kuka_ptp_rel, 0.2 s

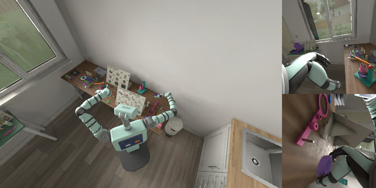R joints 2 87 2 74 -51 72 14, 500 -548 98, 74 3 -67, -4 100 0, 60, tips 12 3 104, 18 73 105, 4 78 105. L joints 142 59 -101 102 -146 121 -74, 603 172 382, 57 -6 -82, -26 -96 -12, 56, tips 13 -5 104, 17 -74 105, 4 -74 105. Torso joints 145. Base. Camera -235 -8 1370, 54 -21 -82, -34 -94 2

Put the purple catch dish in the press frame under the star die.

R: PTP_REL {A1 -2.12, A2 0.42, A3 1.83, A4 1.28, A5 0.63, A6 -0.83, A7 0.35}
R: GRIP(45.3)
L: PTP_REL {A1 0.41, A2 0.99, A3 0.01, A4 1.17, A5 -0.05, A6 0.22, A7 0.15}
L: GRIP(56.7)
SET_base({forward 16.5, left -19.6, turn_left -0.03})
